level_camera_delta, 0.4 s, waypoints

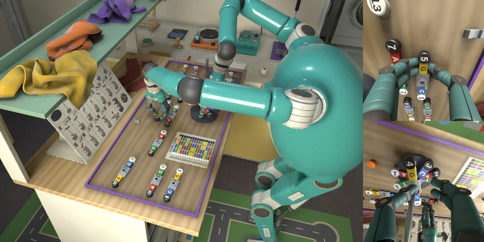R 120 813 1071, -23 97 0, -1 0 -100, 29, tips 0 -24 146, 12 22 147, -12 22 146. L -101 903 1074, 7 100 7, -93 4 37, 16, tips 0 17 146, 12 -17 146, -12 -16 147. Base. Camera 930, 0 66 75, 100 0 0

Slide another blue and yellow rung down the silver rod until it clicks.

R500500500499500500499t500500500i500499500m500499500 L502494500500500500484t500476488i500518494m500518493 B500500500
